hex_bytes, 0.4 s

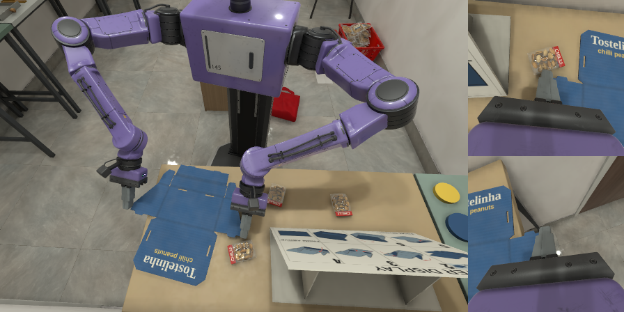R -349 681 283, -17 74 -65, -97 -1 24, 0. L 12 681 193, -15 74 -65, -97 1 23, 0. Base. Camera 715, -2 83 56, 100 3 0

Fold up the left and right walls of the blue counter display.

8498097AE800800800FFF8468057B2800800800FFF7FF800803
